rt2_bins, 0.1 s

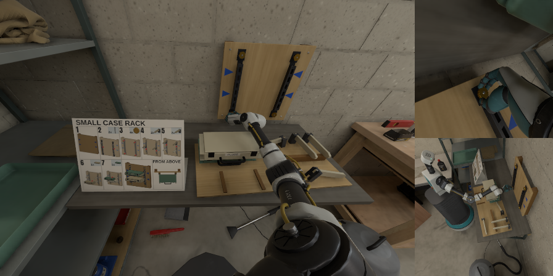R 623 -673 118, 82 -58 -1, 47 67 -57, 19, tips 7 31 123, 26 62 124, 5 67 125, -10 42 56, -22 41 51. Base. Head -37 36. Camera 99 -60 557, 61 -48 -63, -59 -80 4

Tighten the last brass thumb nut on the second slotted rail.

0 128 128 128 128 128 128 244 124 122 133 129 130 128 128 132 130 128 128 128 128 128 128 128 128 128 128 128
